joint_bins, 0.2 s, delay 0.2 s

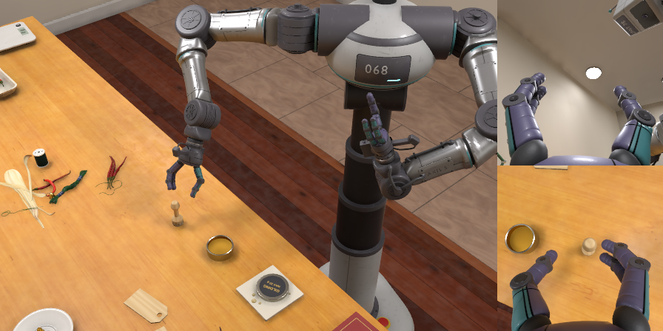R joints 101 106 47 119 29 39 -23, 270 -420 99, 59 -23 -77, -36 -93 0, 43, tips 0 -29 96, 8 26 97, -8 25 96. L joints 73 14 72 86 -112 93 103, 307 -33 359, -3 -35 94, -100 4 -1, 69, tips 0 41 96, 8 -40 97, -8 -40 97. Torso joints 484. Camera 1211 -114 994, -75 -12 -65, -13 99 -4

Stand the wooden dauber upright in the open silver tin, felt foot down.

128 129 128 128 127 127 128 127 128 128 128 128 128 128 128 128 128 128 128 128 128 128 128 128 214 128 128 128 128 128 128 128 128 128 128
